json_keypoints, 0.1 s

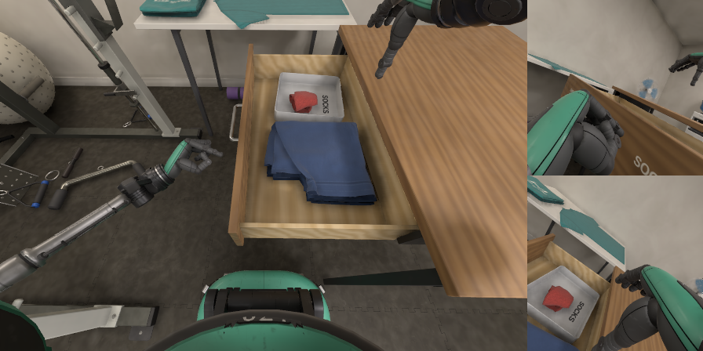R 590 -228 999, 38 1 -92, 92 1 38, 96, tips 15 -10 124, 21 104 125, 4 104 125, -12 105 122, -27 100 105. L 479 124 783, 9 -97 -23, -88 3 -47, 0, tips 21 -44 81, 17 -48 125, 6 -44 74, -10 -40 66, -22 -39 60. Base. Head 0 46. Camera 177 0 1184, 51 0 -86, 0 -100 0
{"right": {"points": [543.7, -229.3, 1109.8, 536.0, -229.1, 976.7, 643.2, -227.9, 1021.1], "thumb": [14.9, -10.5, 123.6], "index": [20.7, 104.5, 124.6], "middle": [4.2, 104.1, 125.1], "ring": [-12.1, 105.2, 121.8], "little": [-27.4, 99.5, 104.8]}, "left": {"points": [468.6, 240.1, 810.0, 470.5, 124.1, 777.8, 488.1, 123.5, 787.2], "thumb": [21.1, -44.2, 80.8], "index": [17.5, -48.1, 124.7], "middle": [6.1, -43.8, 74.4], "ring": [-10.0, -39.9, 66.4], "little": [-22.1, -38.7, 59.5]}, "base": [0.0, 0.0, 0.000], "head": [0.001, 0.801]}

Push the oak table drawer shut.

{"right": {"points": [509.4, -245.7, 1119.3, 504.6, -245.6, 986.1, 610.8, -244.4, 1032.8], "thumb": [14.7, -10.4, 123.6], "index": [20.6, 104.6, 124.9], "middle": [3.9, 105.0, 125.1], "ring": [-12.0, 104.6, 121.4], "little": [-28.2, 102.7, 102.7]}, "left": {"points": [469.5, 220.0, 802.8, 471.6, 104.1, 770.2, 489.2, 103.5, 779.6], "thumb": [21.1, -44.1, 80.8], "index": [17.5, -47.9, 124.7], "middle": [6.2, -43.1, 74.7], "ring": [-10.0, -40.2, 66.6], "little": [-22.3, -38.4, 59.5]}, "base": [-0.1, 0.0, 0.000], "head": [0.001, 0.799]}
